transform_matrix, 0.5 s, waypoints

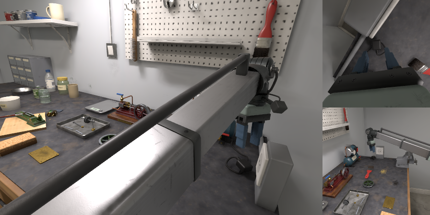R 868 440 114, 0 -13 -99, -100 -4 0, 47. Camera 471 105 377, 29 89 -35, 96 -29 5
matrix: 0.041 -0.999 0.003 0.868 -0.990 -0.041 -0.134 0.440 0.134 0.002 -0.991 0.114; gripper: 0.047

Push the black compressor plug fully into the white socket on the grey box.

matrix: -0.041 -0.999 0.000 0.871 -0.999 0.041 -0.028 0.431 0.028 -0.001 -1.000 0.053
